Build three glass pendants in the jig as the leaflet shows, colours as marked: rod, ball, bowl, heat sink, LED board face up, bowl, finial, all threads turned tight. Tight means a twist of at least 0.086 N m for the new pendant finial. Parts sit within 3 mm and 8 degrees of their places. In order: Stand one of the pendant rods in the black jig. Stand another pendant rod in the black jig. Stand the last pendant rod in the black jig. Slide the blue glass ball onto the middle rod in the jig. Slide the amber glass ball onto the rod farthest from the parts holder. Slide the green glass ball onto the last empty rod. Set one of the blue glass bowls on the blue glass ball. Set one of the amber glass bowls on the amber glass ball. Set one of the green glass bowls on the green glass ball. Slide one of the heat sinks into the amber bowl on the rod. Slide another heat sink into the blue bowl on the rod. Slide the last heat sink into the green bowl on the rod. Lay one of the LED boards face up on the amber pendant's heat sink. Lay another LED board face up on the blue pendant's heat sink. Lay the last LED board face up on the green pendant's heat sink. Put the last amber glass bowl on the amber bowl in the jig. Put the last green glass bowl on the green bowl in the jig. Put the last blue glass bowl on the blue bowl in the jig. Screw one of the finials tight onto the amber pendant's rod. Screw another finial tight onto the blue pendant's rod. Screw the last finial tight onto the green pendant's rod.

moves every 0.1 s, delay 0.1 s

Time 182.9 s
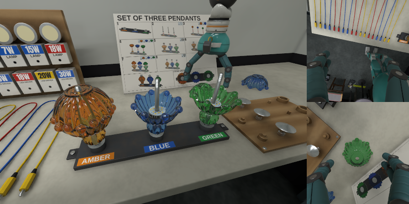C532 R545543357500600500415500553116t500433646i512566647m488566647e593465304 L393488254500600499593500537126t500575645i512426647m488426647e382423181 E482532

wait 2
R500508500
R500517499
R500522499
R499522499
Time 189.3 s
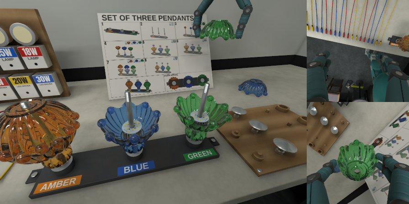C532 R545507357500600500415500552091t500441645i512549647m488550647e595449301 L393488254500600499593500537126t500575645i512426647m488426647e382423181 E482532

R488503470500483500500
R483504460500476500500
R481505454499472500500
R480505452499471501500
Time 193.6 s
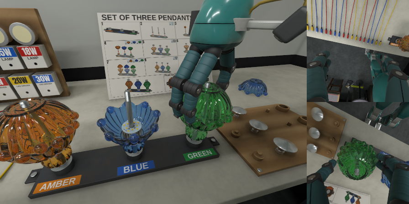C532 R521530299500600500422500437097t500438645i512552646m488552647e594457303 L393488254500600499593500537126t500575645i512426647m488426647e382423181 E482532

Rt500501500m500507500
hold
hold
Rt500501500
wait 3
R500489500t500496500i500504500m500505500
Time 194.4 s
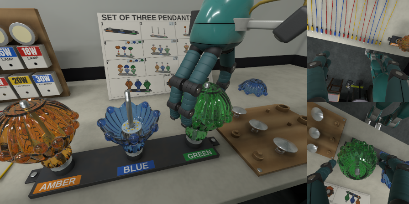C532 R521530299500600500422500437104t500438645i512560646m488559647e594457303 L393488254500600499593500537126t500575645i512426647m488426647e382423181 E482532

R502477503500502500500t500495500i500506500m500507500
R513466512501508500500
R525464522500515500500t500498500
R537479533500522500500
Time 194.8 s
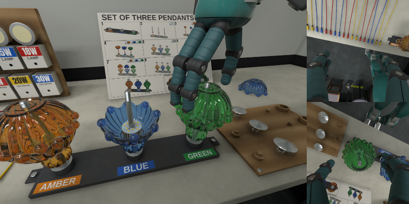C532 R523521301500600501419500441114t500434645i512565646m488566647e598452301 L393488254500600499593500537126t500575645i512426647m488426647e382423181 E482532

R545500540500526499500
R548512542499528499500
R548514543500529500500e523500481
R548514542500529500500
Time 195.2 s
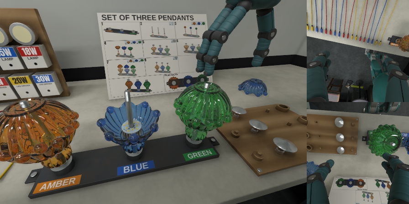C532 R541518317500600500403500474116t500433645i512566646m488566647e611450292 L393488254500600499593500537126t500575645i512426647m488426647e382423181 E482532

R548514542500528499500
R548515542501528499500
R548515542501528499500
R548515542501528499500
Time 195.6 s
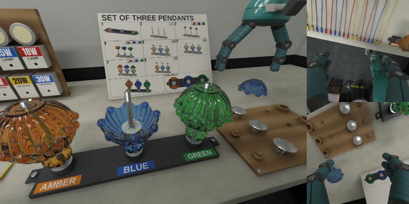C532 R562524335500600499401500516116t500433645i512566646m488566647e617452287 L393488254500600499593500537126t500575645i512426647m488426647e382423181 E482532

R547515542501528499500e496507505
R548514543501529499500e492509509
R547514542501528500500e489513513
R543520538500525500500e485518516
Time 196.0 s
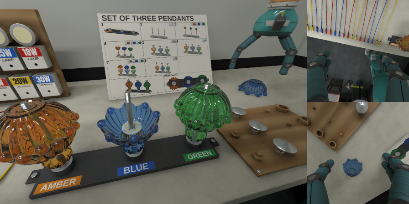C532 R583531354500600500417500556116t500433645i512566646m488566647e615456288 L393488254500600499593500537126t500575645i512426647m488426647e382423180 E482532

R536523532501521499500
R522524521501514499500
R509523509
R501514502
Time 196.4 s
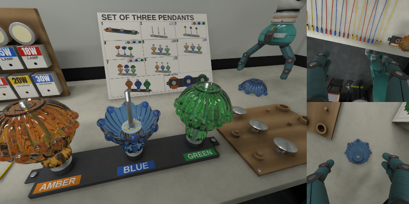C532 R599539367500600499439500579116t500433645i512566646m488566647e609463295 L393488254500600499593500537126t500575645i512426647m488426647e382423180 E482532

hold
hold
hold
R499508499500501500500
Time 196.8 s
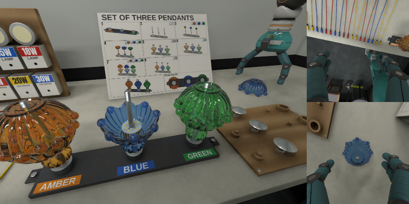C532 R599543367500600500439500579116t500433645i512566646m488566647e608466296 L393488254500600499593500537126t500575645i512426647m488426647e382423181 E482532

R498517499
R498522499
R498522499
R499520499
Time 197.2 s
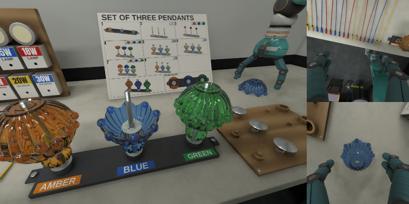C532 R599549367500600500440500580116t500433645i512566646m488566647e607469296 L393488254500600499593500537126t500575645i512426647m488426647e382423181 E482532

R500517500
R500509500
R500503500
hold
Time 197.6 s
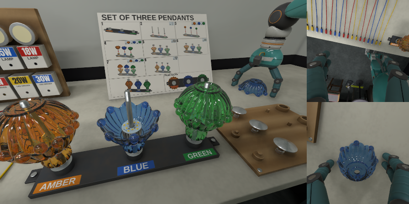C532 R598556367500600500440500580116t500433645i512566646m488566647e606472297 L393488254500600499593500537126t500575645i512426647m488426647e382423181 E482532

hold
Rt500510500i500491500m500492500
Rt500514500i500488500m500489500
Ri500488500m500489500
Rt500497500i500488500m500489500
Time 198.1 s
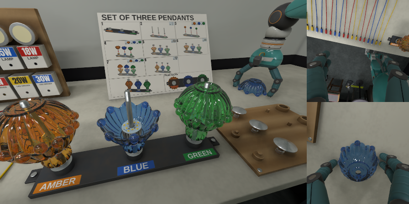C532 R598556367500600500440500580097t500443645i512557646m488559647e606472297 L393488254500600499593500537126t500575645i512426647m488426647e382423181 E482532

Ri500499500m500499500
Rt500501502i500498501m500499501
Rt500509502i500495501m500495501
Rt500517501i500488500m500488500
